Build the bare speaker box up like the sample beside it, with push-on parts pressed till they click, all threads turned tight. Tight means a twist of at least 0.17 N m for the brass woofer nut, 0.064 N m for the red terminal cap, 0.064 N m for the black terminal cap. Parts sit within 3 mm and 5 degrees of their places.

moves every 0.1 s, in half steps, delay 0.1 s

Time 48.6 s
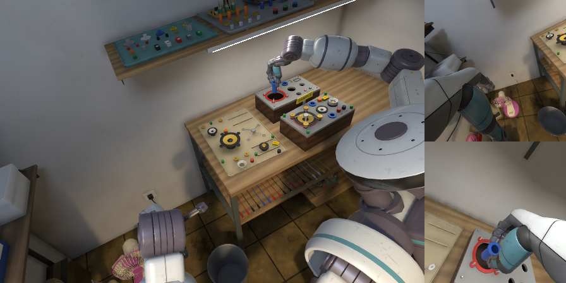C544 R558678536500600501475499597030t522530653i534581655m509581654e674647477 L440660326500600501569501427119t521514652i530370654m506370654e464677216

R602506518499516498500
R599514518499514498500t501509498i499495499
R592528518500514497500e559522470
R580542516500512497500e555522470
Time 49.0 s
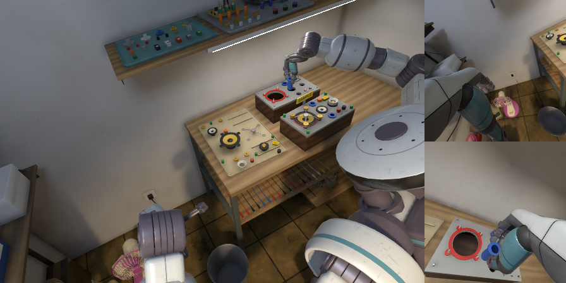C544 R580679540500600501486499599030t521530653i533581655m509581654e689652471 L440660326500600501569501427119t521514652i530370654m506370654e464677216

R549546509e535518480
R520544503500504500500
R501526502
hold
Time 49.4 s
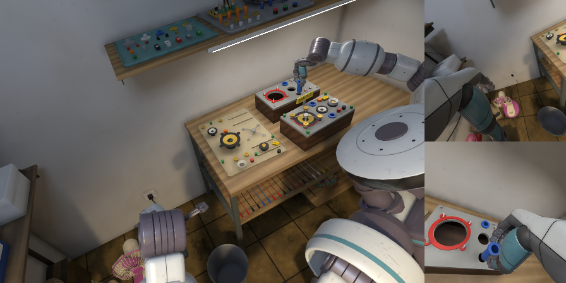C544 R591688542501600501492499600030t521530653i533581655m509581654e697656467 L440660326500600501569501427119t521514652i530370654m506370654e464677216

hold
hold
R500504500502500499500
R499508498
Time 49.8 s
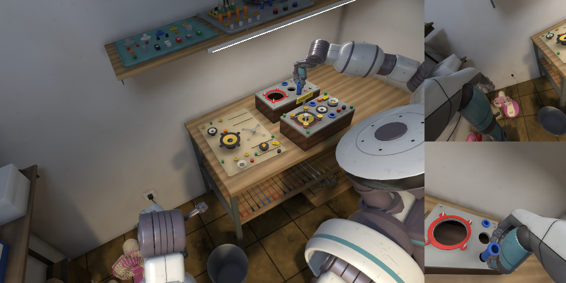C544 R591689542501600501492499600030t521530653i533581655m509581654e697656467 L440660325500600501569501427119t521514652i530370654m506370654e464677216

R497510500
R498510501
R502508499
R503506498
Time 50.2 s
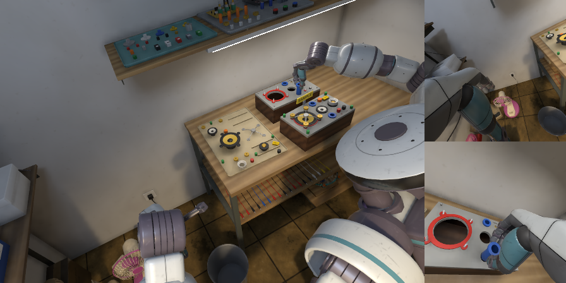C544 R591691542502600502492498600030t521530653i533581655m509581654e697657467 L440660326500600501569501427119t521514652i530370654m506370654e464677216

R502506499
R498506501
Rt500508499
hold
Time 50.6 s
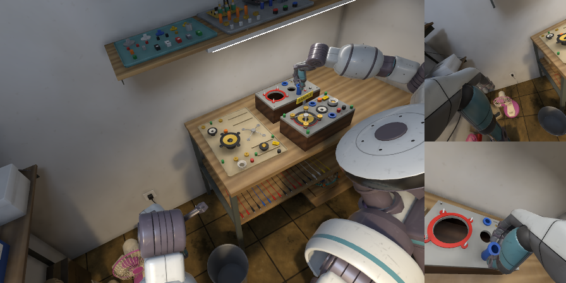C544 R591693542501600502492498600030t521530653i533581655m509581654e697657467 L440660326500600501569501427119t521514652i530370654m506370654e464677216

hold
hold
R499516498503500500500
R499532498
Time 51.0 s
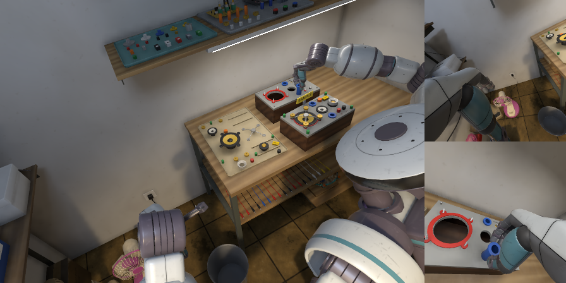C544 R591693542501600502492498600030t521530653i533581655m509581654e697657467 L440660326500600501569501427119t521514652i530370654m506370654e464677216

R502542499
R501540502501500502500
R500534500
R499524498
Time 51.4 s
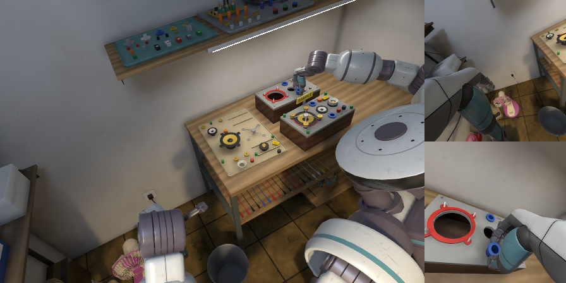C544 R591701542501600503492497600030t521530653i533581655m509581654e698659466 L440660326500600501569501427119t521514652i530370654m506370654e464677216

R500512500
Rt501509498
Rt501510498m500495498
Rt501511498i499494498
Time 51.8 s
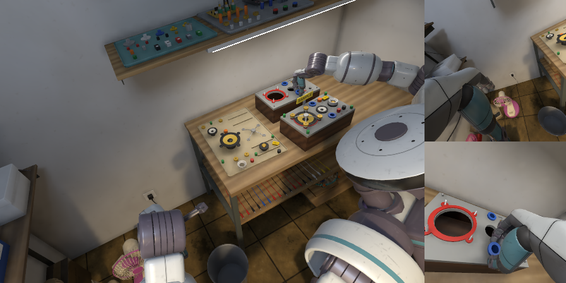C544 R591703542500600503492497600030t521531653i533581655m509581654e699660466 L440660325500600501569501427119t521514652i530370654m506370654e464677216

Rt501512498i499493498m500494498
hold
Rt500506499i500496499m500497499
Rt500499500i500500501m500499500
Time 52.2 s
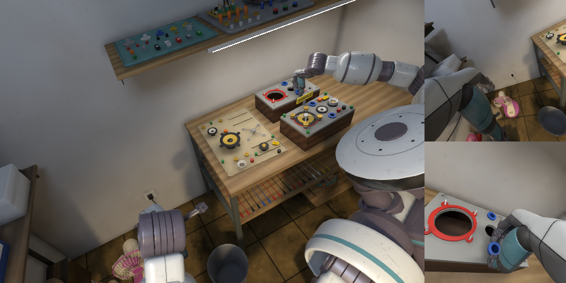C544 R591703542500600503492497600030t521531653i533581655m509581654e699660466 L440660325500600501569501427119t521514652i530370654m506370654e464677216

Ri500501500m500501500
Rt500498500
Ri499500499m500501499
Rt499497500i499500499
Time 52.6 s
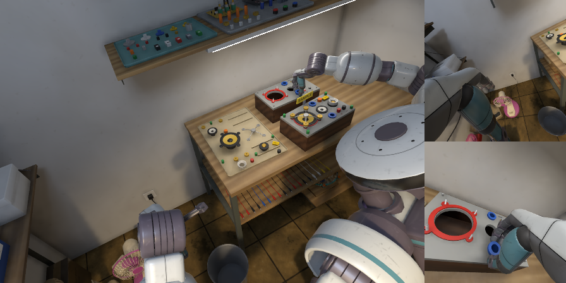C544 R591703542500600503492497600032t522531653i534584655m509583655e699660466 L440660325500600501569501427119t521514652i530370654m506370654e464677216

Rt499492501i499504500m500505500
Rt499489500i500509499m500508500
Rt499488500i500509499m500508500
Rt500496500i501504500m500504500
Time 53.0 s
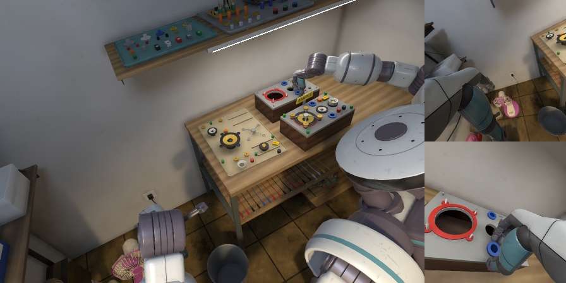C544 R591703542501600503492497600045t521524653i533589654m509590654e699660466 L440660325500600501569501427119t521514652i530370654m506370654e464677216

Rt501502500m500500501
Rt501505500m500499500
Rm500499500
Ri500499500
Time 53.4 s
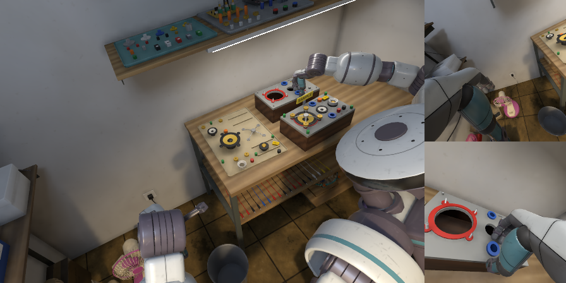C544 R591703542501600504492496600047t521524653i534592655m509591655e699660466 L440660325500600501569501427119t521514652i530370654m506370654e464677216

R500498500
R502492499497498500500
R500486497494498499500i500499500
R502484499494500499500
R500488500496500501500
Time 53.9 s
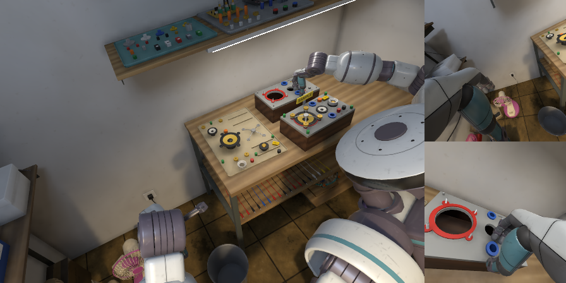C544 R591702541501600502491498600046t521525653i534591655m509591654e699660466 L440660326500600501569501427119t521514652i530370654m506370654e464677216

R500494500
hold
hold
Rt500503500i500496500m500497500
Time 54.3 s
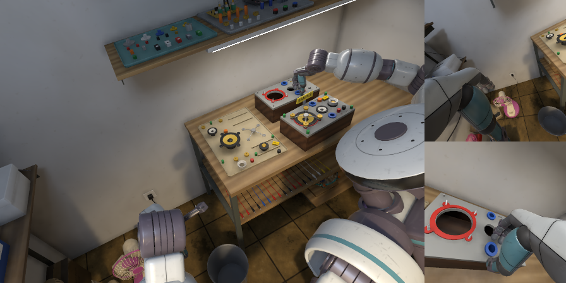C544 R591700541501600500491500600045t521525653i534591655m509591654e698659466 L440660326500600501569501427119t521514652i530370654m506370654e464677216

Rt500504500i500494500m500495500
Rt500504500m500495500
Rt500504500i500494500m500495500
Rt500504500i500494500m500495500
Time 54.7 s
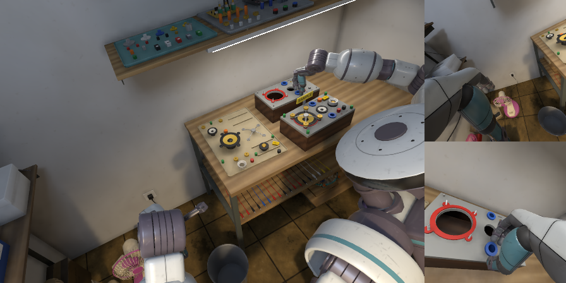C544 R591700541501600500491500600037t522529653i534585655m509586654e698659466 L440660326500600501569501427119t521514652i530370654m506370654e464677216

Ri500494500m500495500
Rt500504500i500494500m500495500
Rt500504500i500494500m500495500
Rt500504500i500494500m500495500
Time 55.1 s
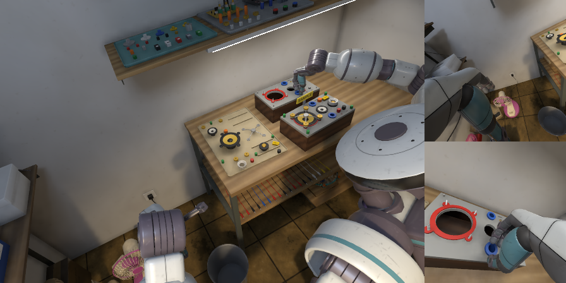C544 R591700541501600500491500600026t522533653i534578655m509580654e698659466 L440660326500600501569501427119t521514652i530370654m506370654e464677216

Rt500504500i500494500m500495500
Rt499504500i500494500m500495500
Rt499504500i500494500m500495500
Rt500505500i500494500m500495500
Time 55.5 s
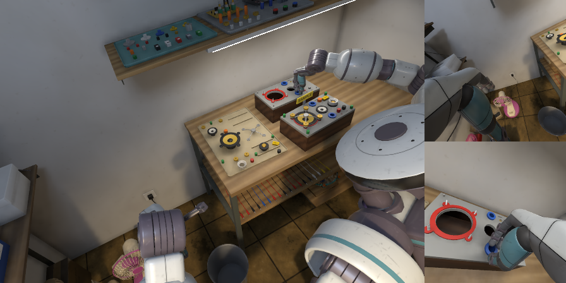C544 R591700541501600500491500600014t521538653i534571655m509574655e698659466 L440660326500600501569501427119t521514652i530370654m506370654e464677216

Rt500505500i500495500m500495500
Rt500505500m500495500
Rt500505500i500498499m500495500
Rt500505500m500496500
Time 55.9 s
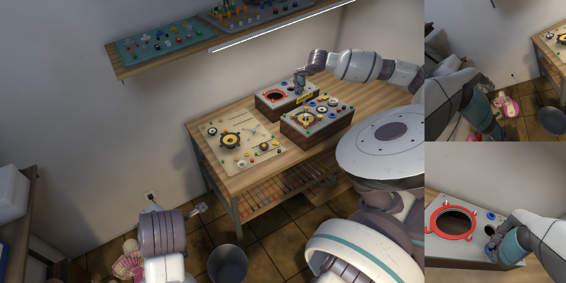C544 R591700541501600500491500600003t521543653i534565655m509568655e698659466 L440660326500600501569501427119t521514652i530370654m506370654e464677216

Rt500505500m500497500
R500504500t500505500
R500512500t500505500
R501520502t501507497i499496499m500496498
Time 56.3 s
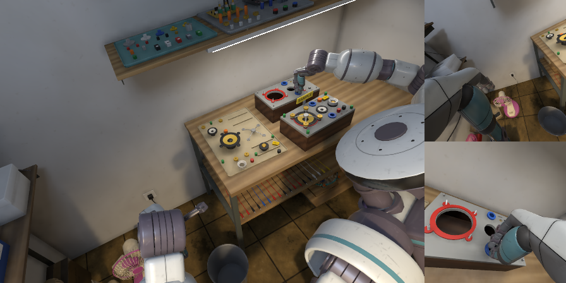C544 R591701541501600500491500600000t522549653i534564654m509564655e698659466 L440660325500600501569501427119t521514652i530370654m506370654e464677216

R502526503t502519493i497491497m499490496
R503536505t504530486i496485494m498485492
R506544505t505534484i496484493m498486492
R507554507t505534484
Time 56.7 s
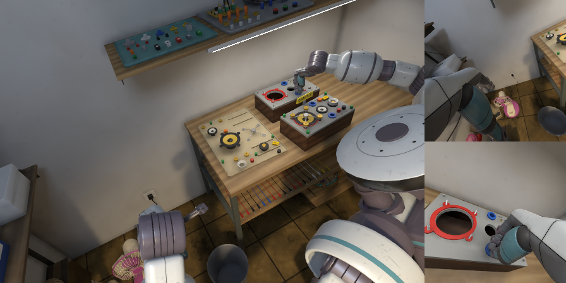C544 R591701541499600501491499600000t521549653i533561653m509559652e699660466 L440660325500600501569501427119t521514652i530370654m506370654e464677216

R506562508i496487494
R504568509i496488494
Rm500492495
R500510510499500498500
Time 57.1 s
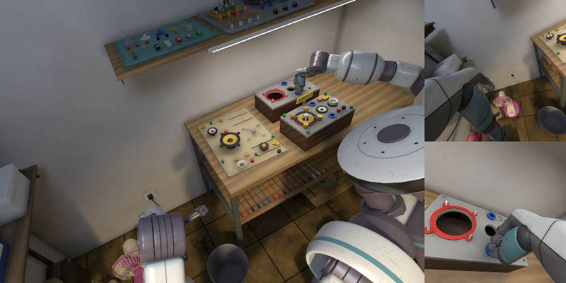C544 R591702541497600502491498600000t521548653i533559653m507556650e699660466 L440660324500600501569501427119t521514652i530370654m506370654e464677216

R497510510
hold
Rm501494496
L498502501
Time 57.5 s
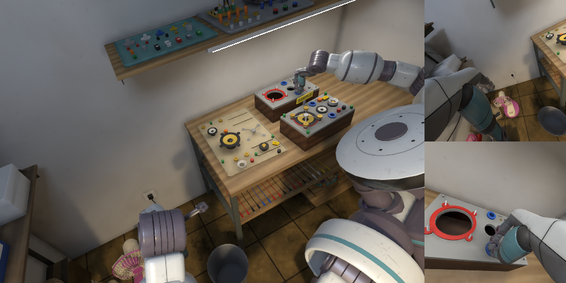C544 R591702542498600501491499600000t521550653i534558652m506555650e699661466 L440660325500600501569501427119t521514652i530370654m506370654e464677216

R499508506500500500500
R498496504
R498482504
R495464503
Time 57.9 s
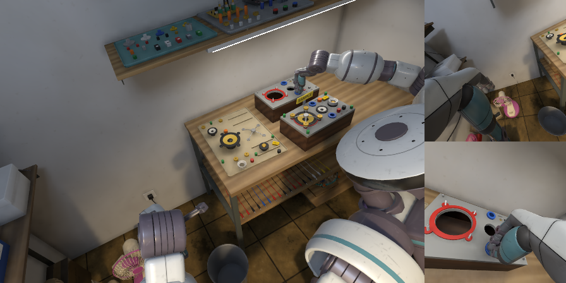C544 R591701542498600501491499600000t522550653i534559653m509556650e700661465 L440660326500600501569501427119t521514652i530370654m506370654e464677216

R493452500t503529487i496491496m498494497
R482452488t500503500i500509503m500515505
R464458477500502500500t499464505i501546506m504548508
R435470461499504498500t499442502i500563501m501568504e454476525
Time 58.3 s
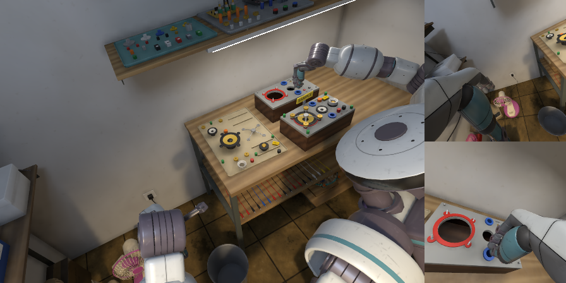C544 R589692541497600501492499600000t522553652i534565655m508562653e697659467 L440660325500600501569501427119t521514652i530370654m506370654e464677216

R411484448500504497500t500441500i502553498e442470532
R400494443500504497500t500462495i498529494m498530496
R402502442499504498500m499511497
R403506444500504500500
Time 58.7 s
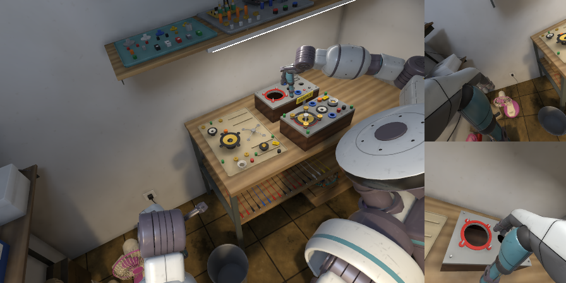C544 R570688530499600501495499600114t522491653i535623656m509626655e686654473 L440660325500600500569501427119t521514652i530370654m506370654e464677216

R403510444500504500500e421476530
R403512444499504498500
R404514441499504498500
R404518441499504498500e409486524
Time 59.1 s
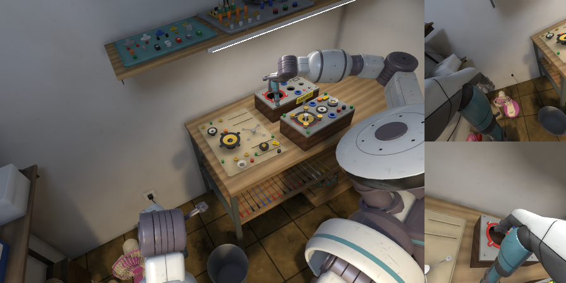C544 R550690518499600501498499600119t521487652i534624656m509629654e669649480 L440660326499600500569501427119t521514652i530370654m506370654e464677216

R403518444500504500500e404484520
R404518445500504500500e401490517
R406522444498504501500e401492512
R406526444497504500500e395496508
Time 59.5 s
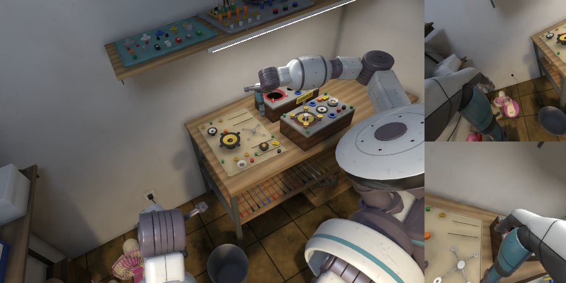C544 R530694506500600501501499600119t521487652i534623656m509629654e648647484 L440660326499600500569501427119t521514652i530370654m506370654e464677216

R406524444499504498500e395496504
R405528443500504500500e391498499
R406528444500504500500
R407530446500504500500
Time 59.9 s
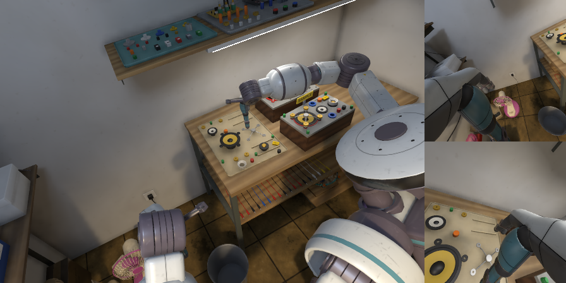C544 R510700494500600500504500600119t521487652i534623656m509629654e626646485 L440660326499600500569501427119t521514652i530370654m506370654e464677216

R407534446500504500500e396510486
R411542448500504500500e398514482
R426546455e413518481
R456552473500502500500e451524491
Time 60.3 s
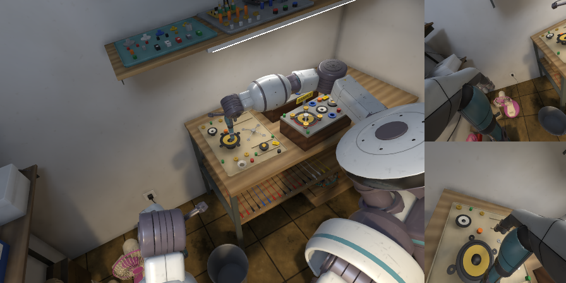C544 R491708482501600500508500600119t521487652i534623656m509629654e603648482 L440661326500600500569501427119t521514652i530370654m506370654e464677216

R484540492
R500526500
hold
hold
